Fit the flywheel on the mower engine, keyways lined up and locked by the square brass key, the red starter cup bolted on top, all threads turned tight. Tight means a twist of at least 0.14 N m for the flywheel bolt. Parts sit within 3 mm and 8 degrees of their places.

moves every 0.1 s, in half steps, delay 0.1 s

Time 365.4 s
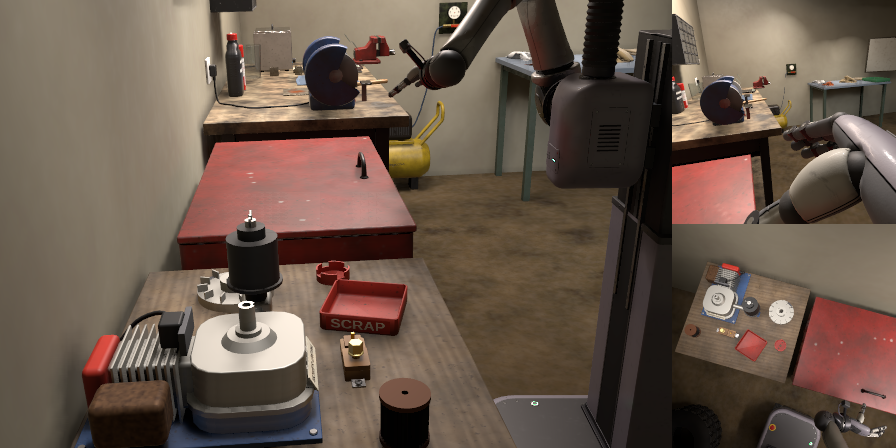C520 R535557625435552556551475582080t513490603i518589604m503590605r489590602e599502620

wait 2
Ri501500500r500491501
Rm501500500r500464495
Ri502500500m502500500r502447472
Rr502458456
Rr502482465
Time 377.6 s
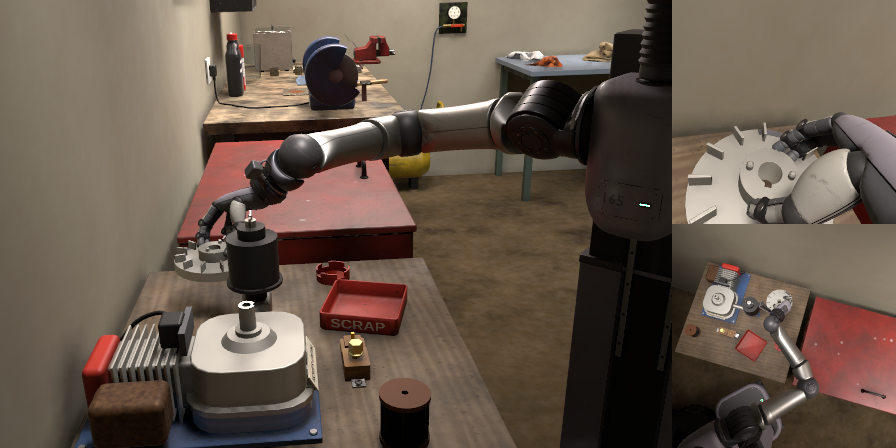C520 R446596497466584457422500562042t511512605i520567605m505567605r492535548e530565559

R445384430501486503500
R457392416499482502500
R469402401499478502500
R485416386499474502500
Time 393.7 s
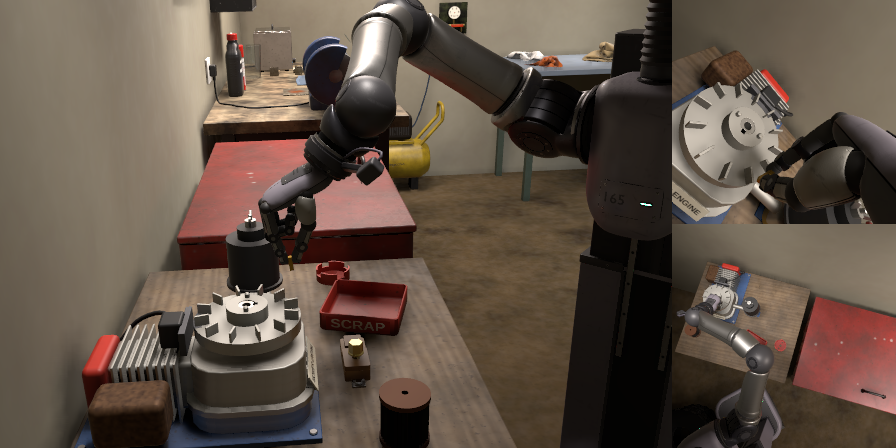C520 R481579435500600500400500496000t513532604i514546606m505537555r492535549e523519506

R460536464
R479526482
R494512493
hold
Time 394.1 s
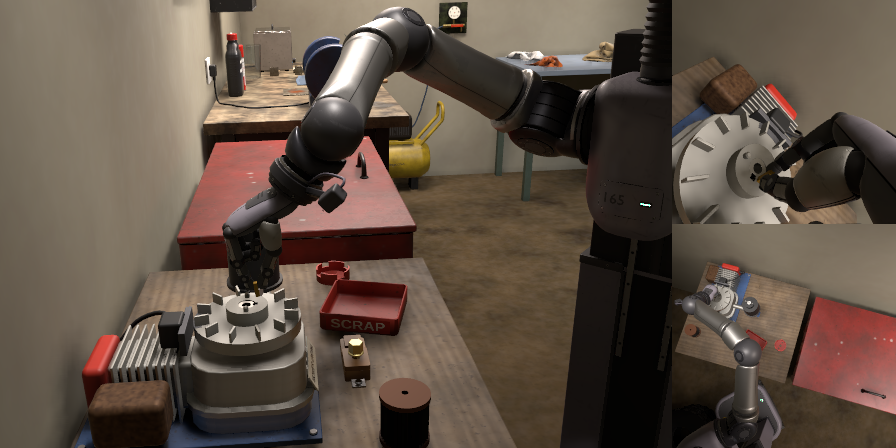C520 R474584429500600500400500497000t513532604i514546606m505537555r492535549e522522500

hold
hold
hold
Rt502507497m500501499r500501499
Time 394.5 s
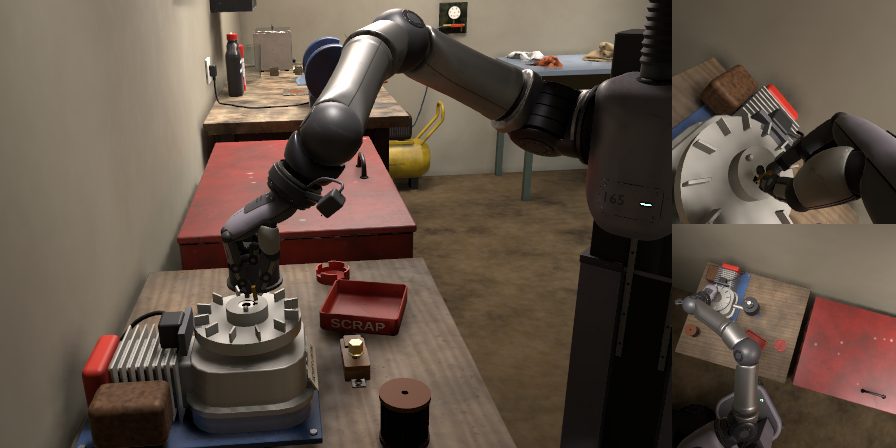C520 R474584429499600500400499497000t513532604i514546606m505537555r492535549e522522500

hold
hold
R504498501
hold
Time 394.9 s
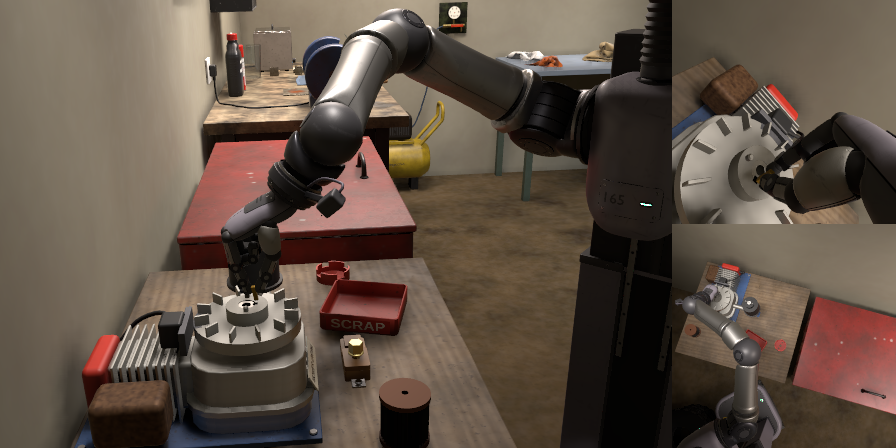C520 R474584429499600500400499497000t513533604i514546606m505538554r492536548e522522500

hold
hold
R501500498
R499502497
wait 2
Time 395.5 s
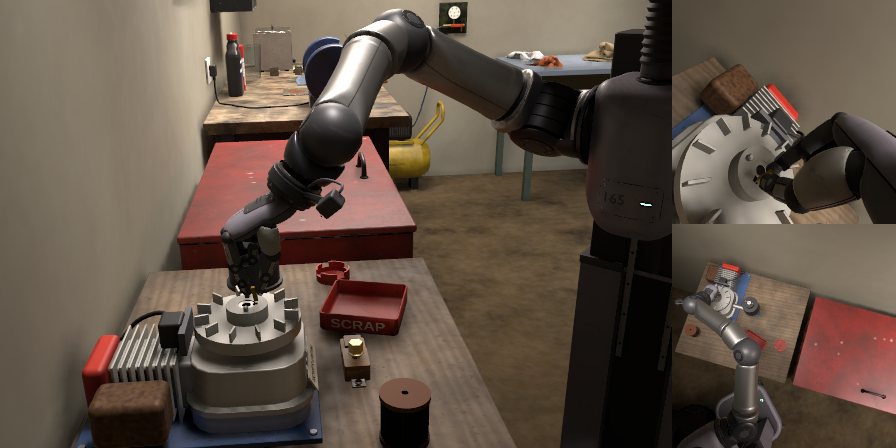C520 R474585429499600500400499497000t513533604i514546606m505538554r492536548e522522500

R503502499
hold
R502504501
R502506501
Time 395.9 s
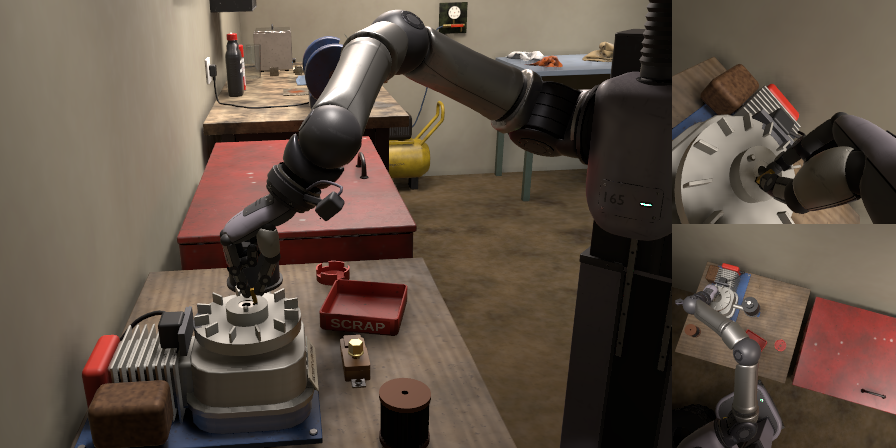C520 R474585429499600500400499497000t513533604i514546606m505538554r492536548e522523499

hold
hold
Rt501506499i501492497
hold
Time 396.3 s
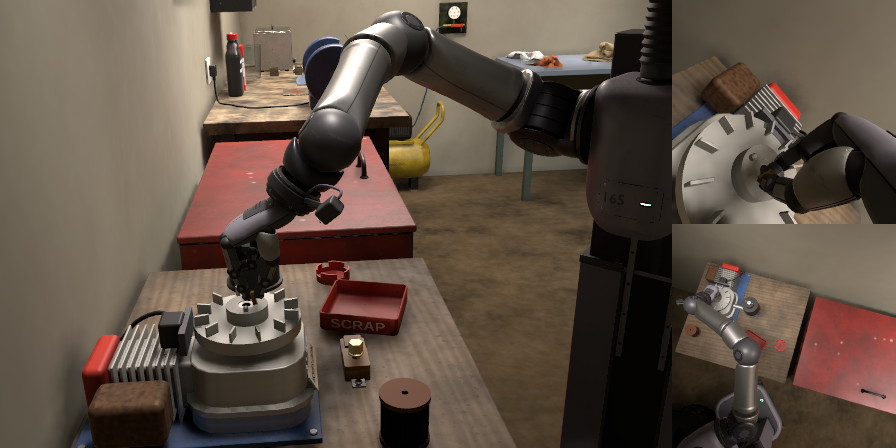C520 R474586429499600500400499497000t513532604i514545606m505538554r492536548e522523499

hold
Rt501504499i501497499
Rt500501499i500501500
Rt500499499i500502500
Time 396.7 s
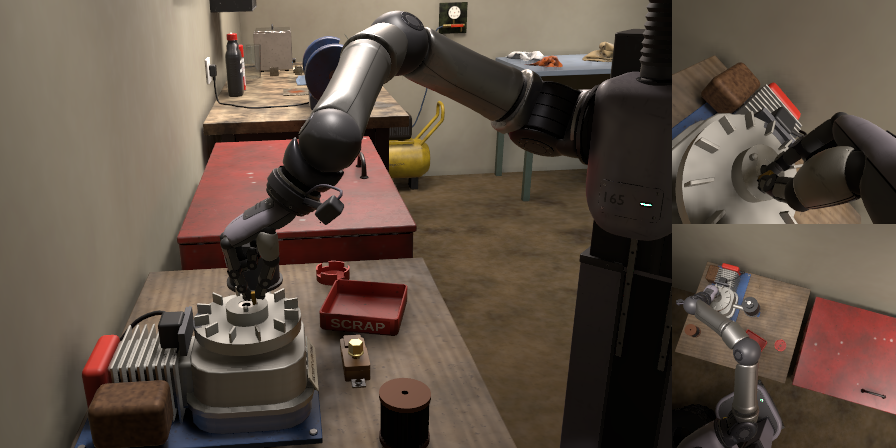C520 R474586429499600500400499497000t513531604i514546606m505538554r492536548e522523499

Rt500497500i499503500
Rt500496500i499503500
Rt500494500i499507500m500500502r500499502
Rt500497500m500499504r500499504
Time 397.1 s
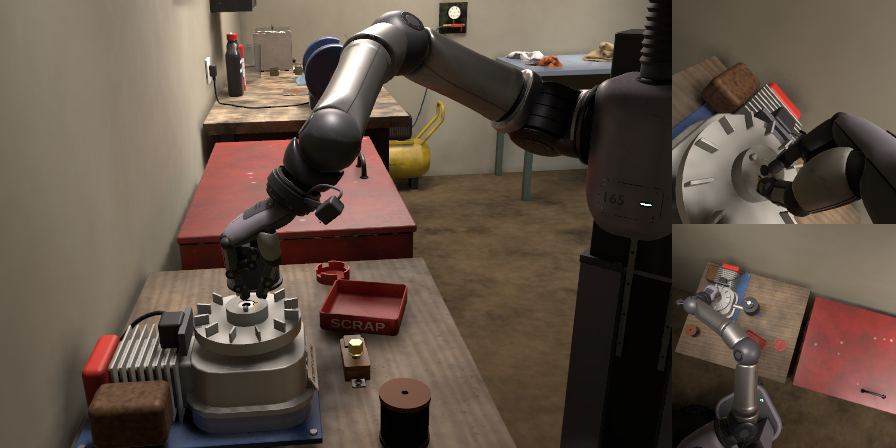C520 R474586429499600500400499497004t513527604i513550606m505538554r492536549e522523499

Rt500498500m500500504r500498505
Rm500499505r500499504
Rr500499503
Ri500499499m500499503r500500502
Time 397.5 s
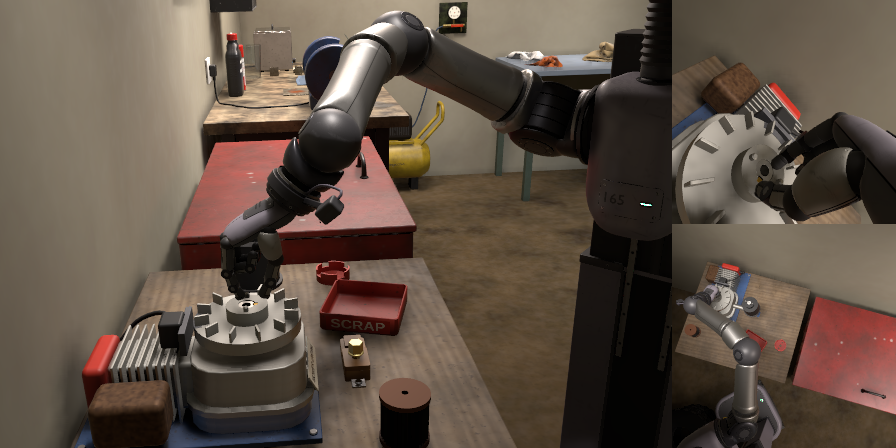C520 R474586429499600500400499497007t513526604i513554606m505537560r492534554e522523499

Rm500500502
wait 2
R513478511498508499500t499494500i499506500
R521460523496516499500t499486500i499514500
R536458541492528499500t500479500i500521500
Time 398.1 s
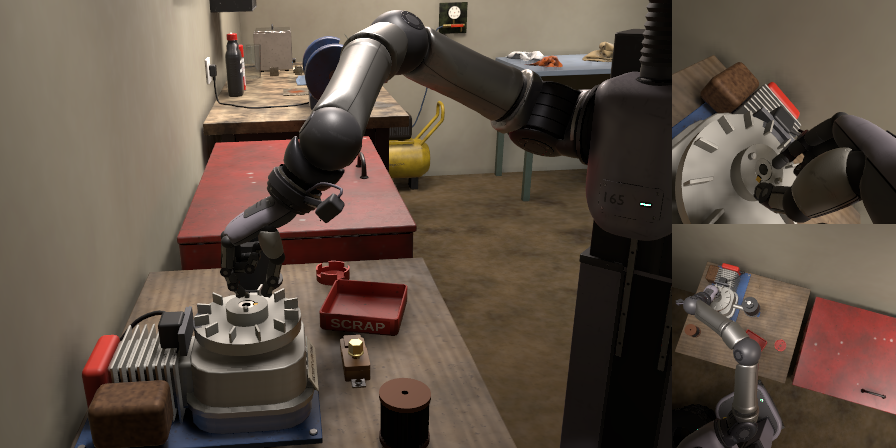C520 R475584430500600499400500500015t512520604i513559605m505537562r492534555e523522501

R546468555489538500500t500479500i500520500
R553482564489544502500
R554488567489548502500
R554492567488548504500
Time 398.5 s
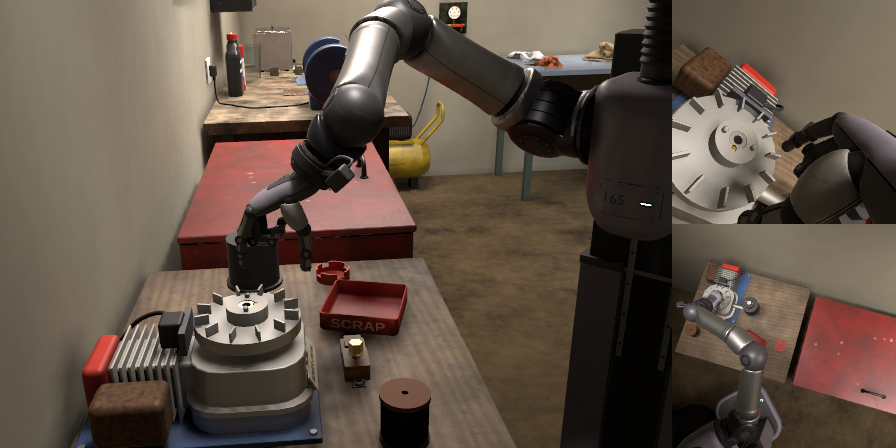C520 R482580439498600493403500522045t512500604i512579605m505537562r492534555e524517509

R552496566488548504500
R547500569490548505500
R544502570490548505500
R540504570490548505500
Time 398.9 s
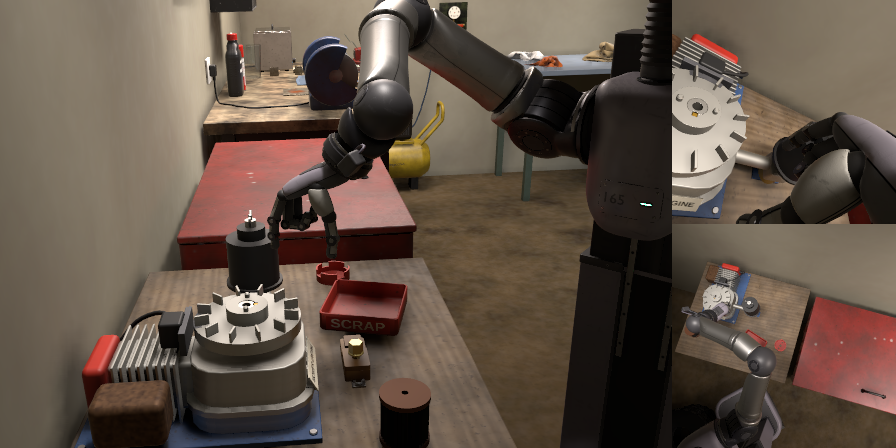C520 R489580450493599487412500547046t513499604i512579605m505537562r492534555e525515516

R538506570491548507500e501504543
R536510571491548507500
R531512571492548510500
R529516572492548510500
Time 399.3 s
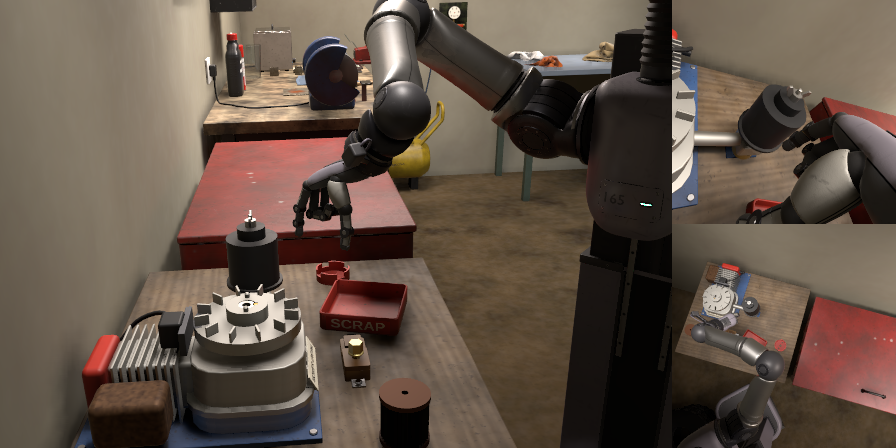C520 R495581461485598484427500569046t513499604i512579605m505537562r492534555e526516523

R527518572492548510500
R525520571492548510500
R522520572494548511500
R520522573494548511500
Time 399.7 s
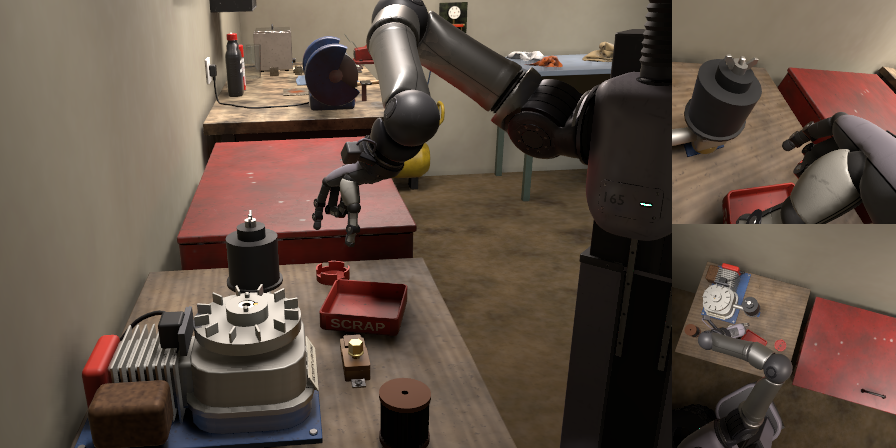C520 R498584473476596485448500585046t513499604i512579605m505537562r492534555e526517529

R520524573496546511500
R515526574496546511500
R513530573498548512500
R508532576498548512500
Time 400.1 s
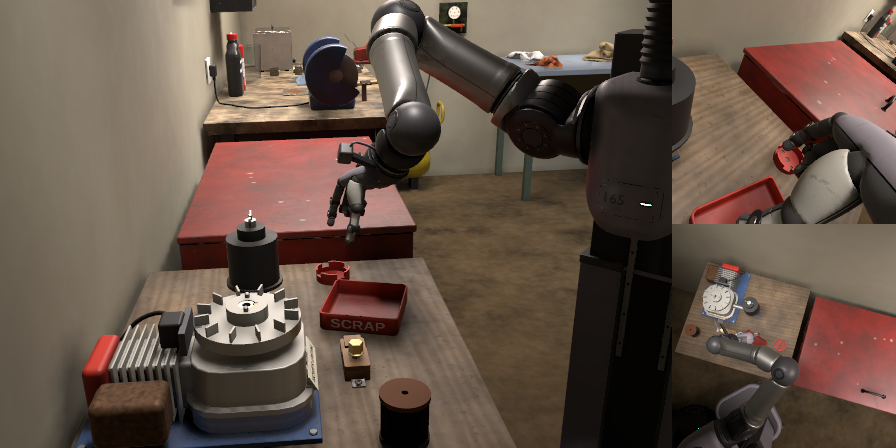C520 R500588485466594490472500596046t513499604i512579605m505537562r492534555e526521535

R506536575500548513500
R502538575500548513500e502516529
R497542576501548513500e507496511
R493544576501548513500e513478500
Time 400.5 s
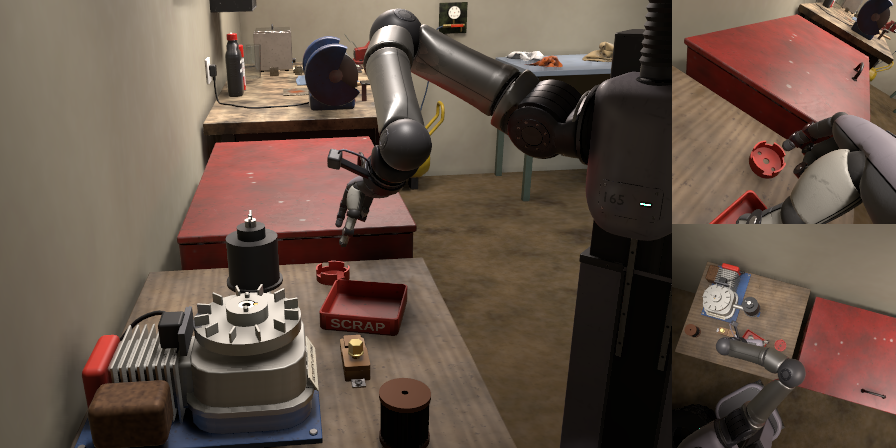C520 R500595498459591499498500600046t513499604i512579605m505537562r492534555e526524540

R490546578501548513500e512470490
R490546579501548513500e509476488
R489546577504546512500e504480482
R491548565503538510500e496496483
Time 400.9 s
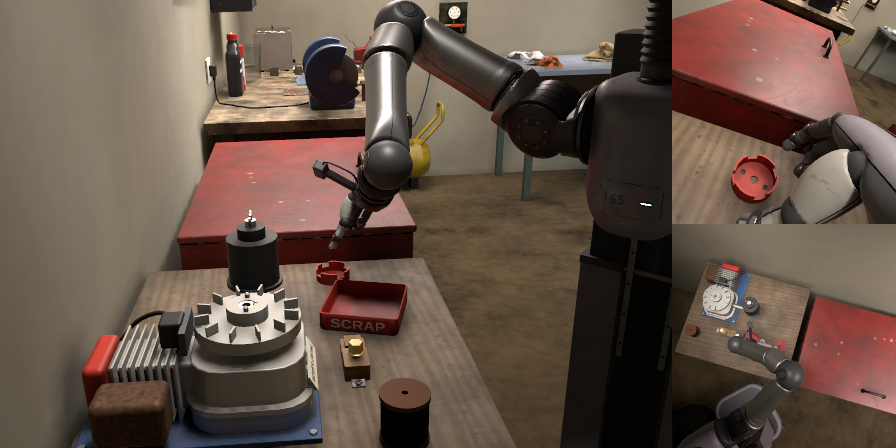C520 R498602510453588511524500597046t513499604i512579605m505537562r492534555e527520538

R493550548504530508500
R496538528
R499522515501510503500
hold
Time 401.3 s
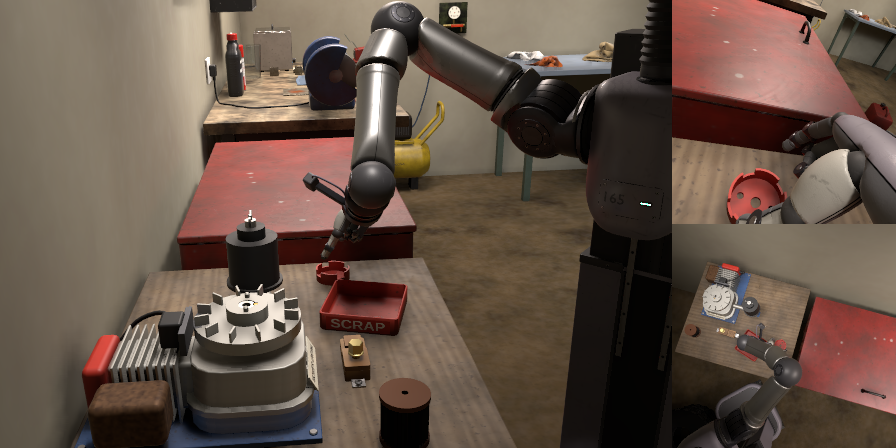C520 R497609517453586519537500593046t513499604i512579605m505537562r492534555e525521536

hold
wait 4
R501498496
hold
hold
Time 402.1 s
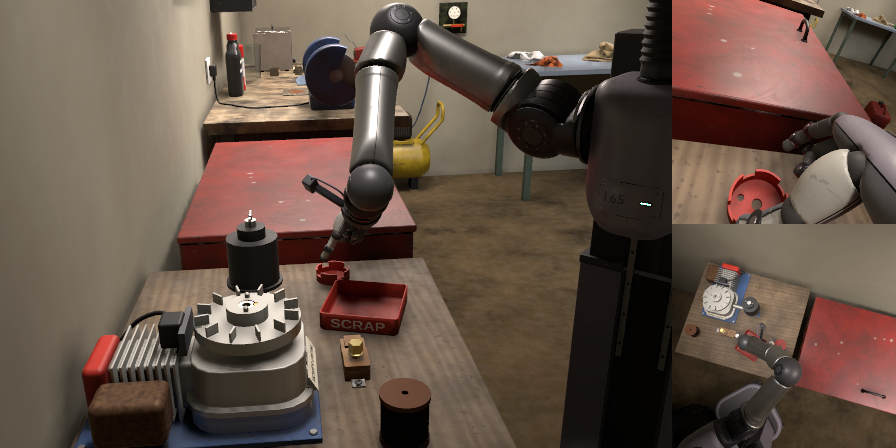C520 R497609517453586519537500593046t513499604i512579605m505537562r492534555e525522536

hold
R501500498
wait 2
R500514500
R500530500
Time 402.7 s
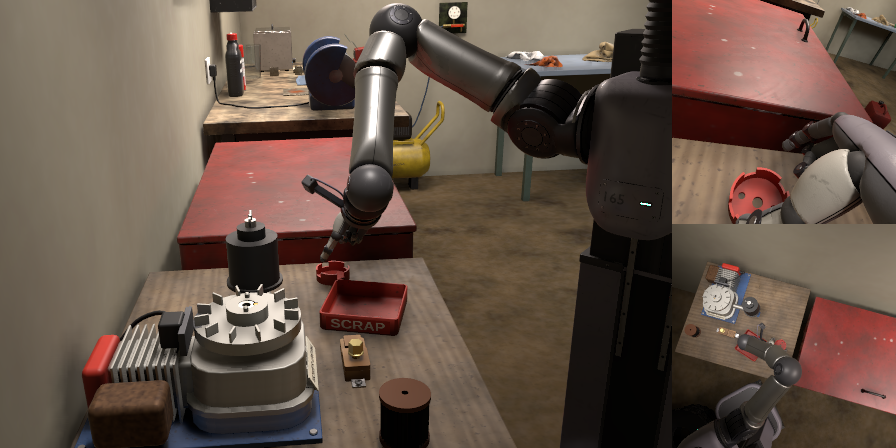C520 R497609517453586519537500593046t513499604i512579605m505537562r492534555e525522536

R500546500499502502500
R498552499
R501548498
R501540498
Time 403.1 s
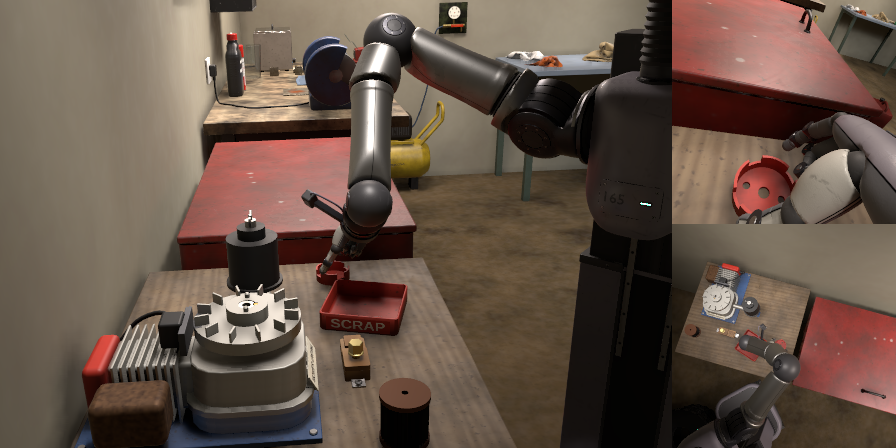C520 R496617517452586519538500592046t513499604i512579605m505537562r492534555e522527533

R503524499
hold
hold
hold
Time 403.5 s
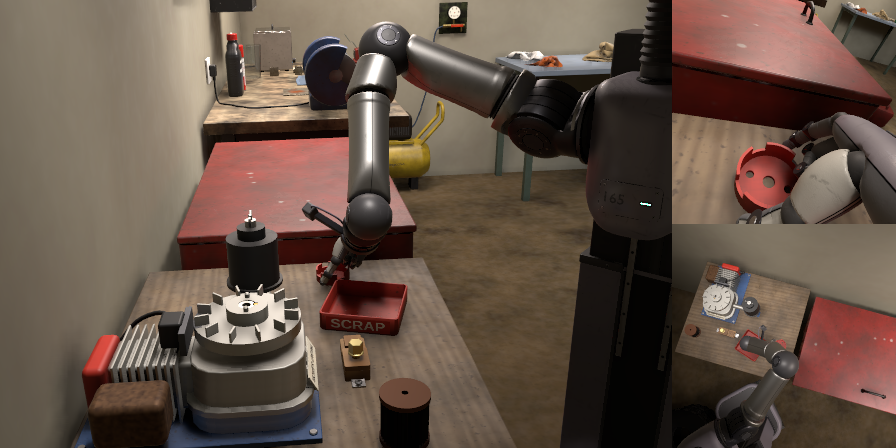C520 R496620517452586519538500592046t513499604i512579605m505537562r492534555e521529532

Rt500505500i500494500
Rt500512500i500488500
Rt500506501i500494501
Rt500499500i500499500
Rt500503500i500495500
Rt501509500i501490500m500500498r500500498
R501500498t501513500i501488500m500500497
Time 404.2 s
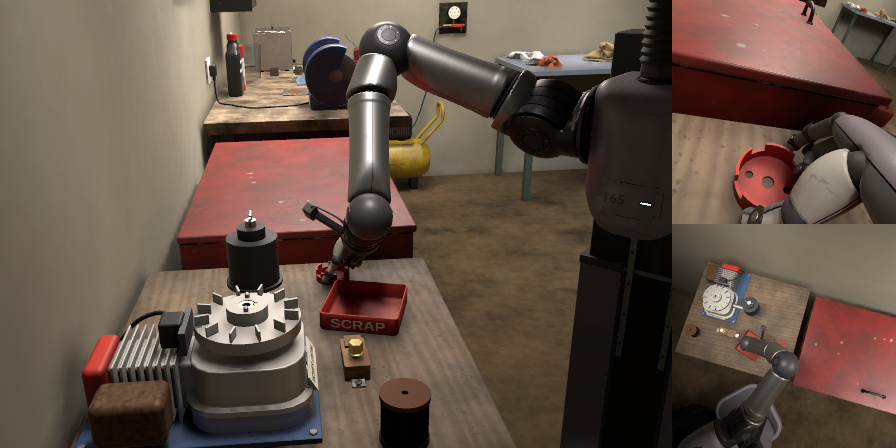C520 R496620517452586519538501593037t512504604i512572605m505537562r492534555e521529532

Rr500500498
Ri501488499m500500497r500500498
Rr500500498
Rt500512500m500500497r500500498
hold
Ri501489499m500500497r500500498
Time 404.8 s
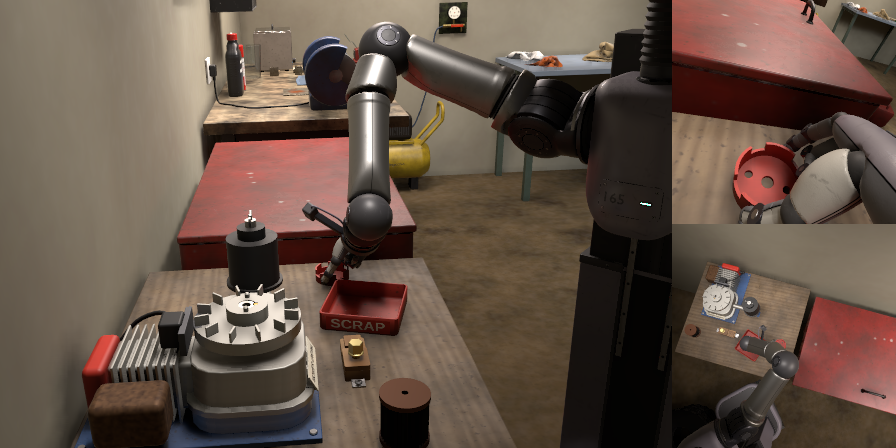C520 R496621517452586519538501593036t513504605i513571605m505537556r492534551e520529532

R502482494500496500500
R504452484500490500500
R507424464500480500500m500501498r500501498
R511410442502468501500
R515406426502460501500e527448491
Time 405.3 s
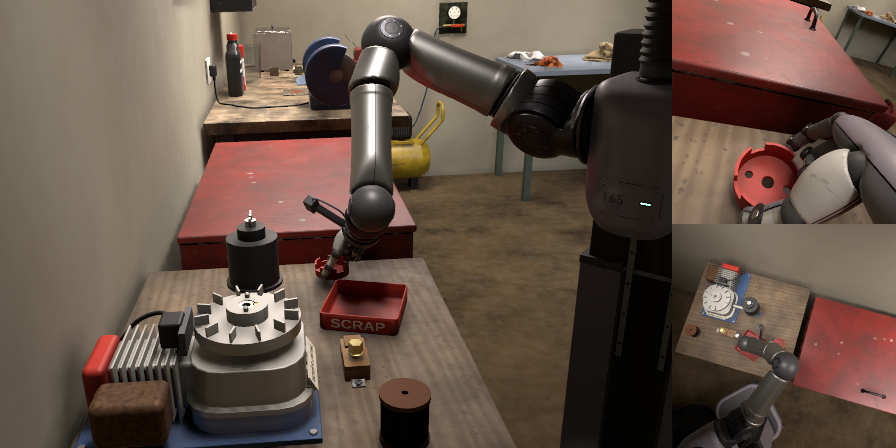C520 R497613514451586516532501595037t513504605i513571605m505537553r492535548e523523532

R515406418502454501500
R515410414500452500500r500501499
R512414415500450500500
R511422414500450500500
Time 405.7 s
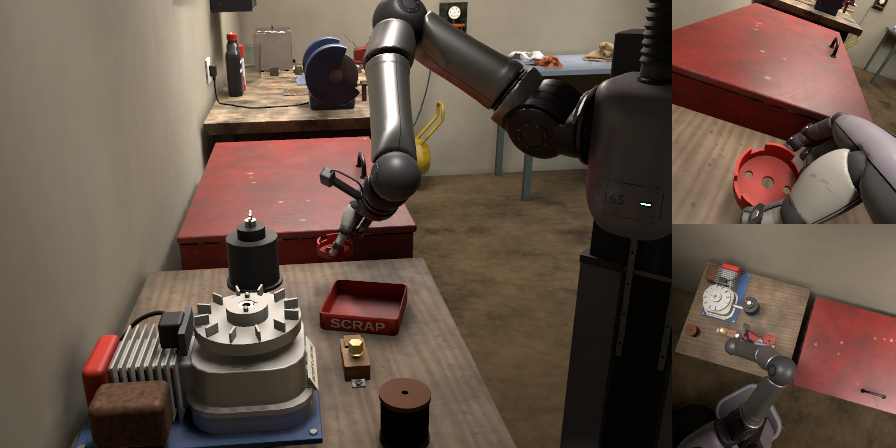C520 R499599500449586504507500600037t513504605i513571605m505538553r492535547e528515530

R505428417500450500500
R501438417500450500500
R494444419500450500500
R489454419500450500500
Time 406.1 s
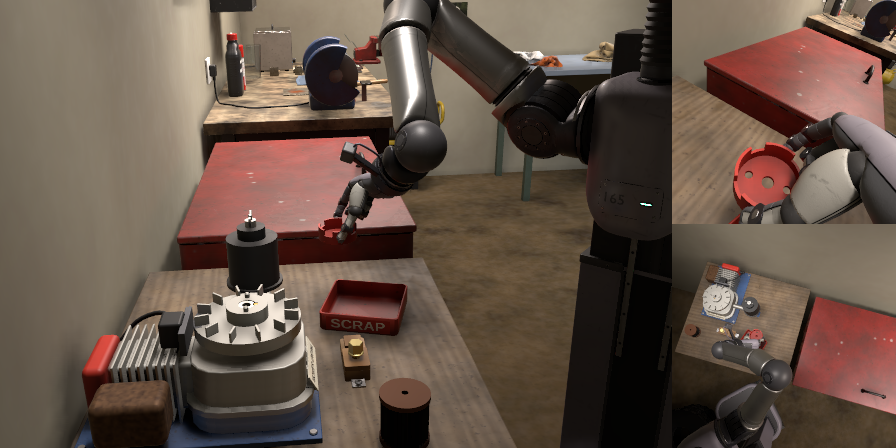C520 R499588487450586489480500598037t513504605i513571605m505538553r492536547e532509528

R487460420500450500500
R484466422500450500500
R482470421500450500500
R478474421500452500500
